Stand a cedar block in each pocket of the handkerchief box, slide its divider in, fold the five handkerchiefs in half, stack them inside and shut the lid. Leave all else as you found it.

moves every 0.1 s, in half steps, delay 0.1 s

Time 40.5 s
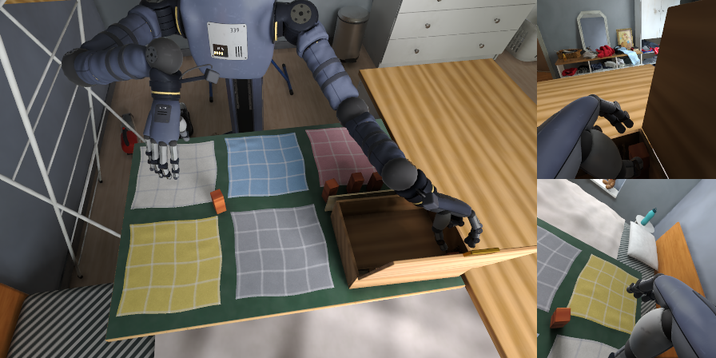C554 R448641369500600500492500400096t515488623i521606624m504606625r487607622l472604602e380621424 L612666326526579444403522487042t515481624i524425625m507424626r490460566l479461560e564658427

L492492529501524503500
L490492535501528503500
L487490538501530503500
L484490539502532501500
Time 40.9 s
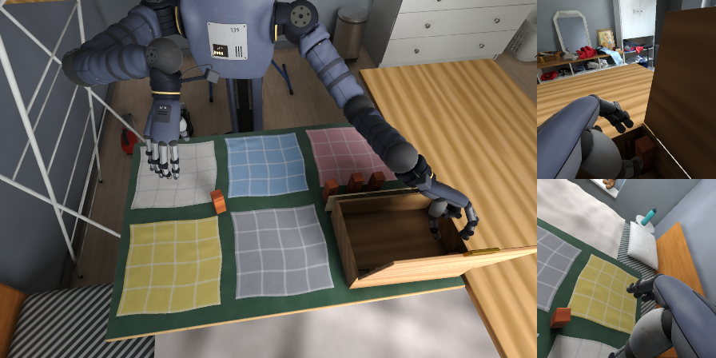C554 R448641369500600500492500400096t515488623i521606624m504606625r487607622l472604602e380621424 L609664332515579441402521505042t515481624i524425625m507424626r490460566l479461560e571664435

L483488541502536501500
L482488545501538503500
L481488546501538503500
L482490545503538503500
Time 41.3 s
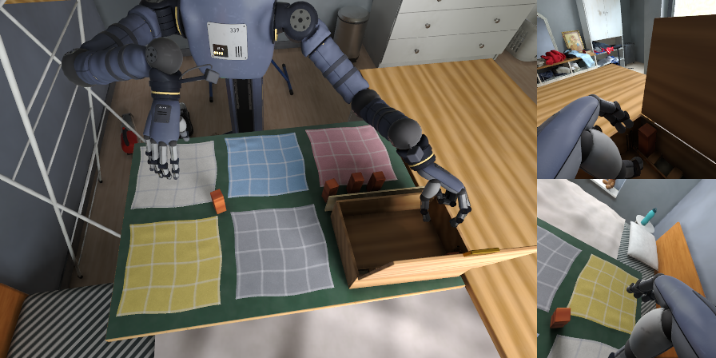C554 R448641369500600500492500400096t515488623i521606624m504606625r487607622l472604602e380621424 L605662341498580440407520530042t515481624i524425625m507424626r490460566l479461560e580668448

L482490545503538503500
L482492545501536503500
L483494543501534503500e533490556
L483496541501532503500
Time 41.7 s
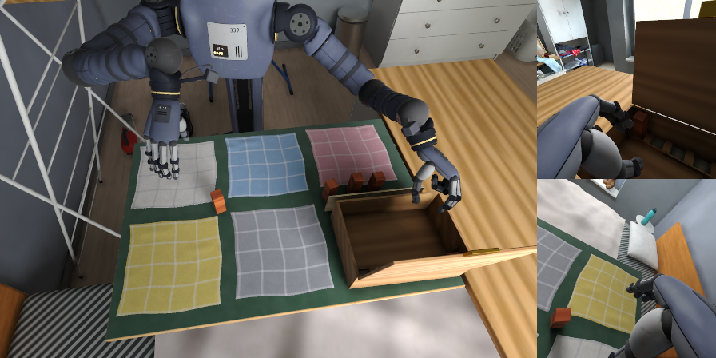C554 R448641369500600500492500400096t515488623i521606624m504606625r487607622l472604602e380621424 L600660351481581444418519554042t515481624i524425625m507424626r490460566l479461560e588667460

L483498541502532501500
L481502542502532501500
L480504544503534503500
L479506548503534503500
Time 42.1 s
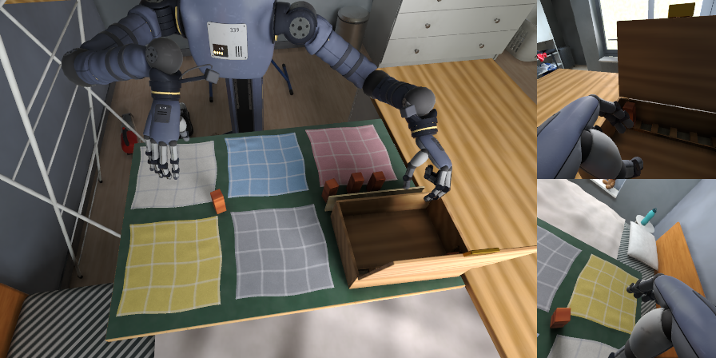C554 R448641369500600500492500400096t515488623i521606624m504606625r487607622l472604602e380620424 L595660360468581451433517572042t515481624i524425625m507424626r490460566l479461560e593666471

L480508550501534503500
L478512550501534503500
L479514548502534501500
L478516545502534501500
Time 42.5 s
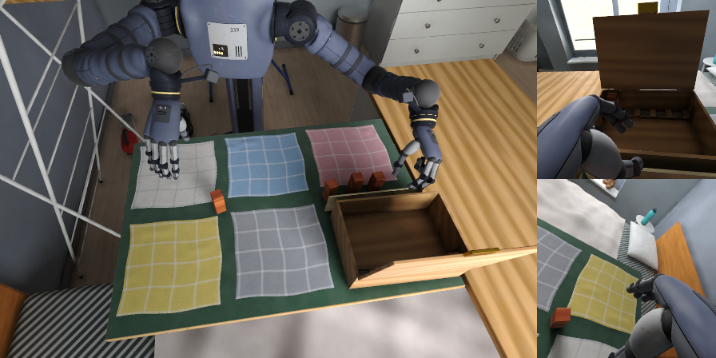C554 R448641369500600500492500400096t515488623i521606624m504606625r487607622l472604602e380620424 L590662371456581461452516587042t515481624i524425625m507424626r490460566l479461560e594668479

L478516543501530503500
L482518540501528503500
L484518534502524501500
L488520528502518501500
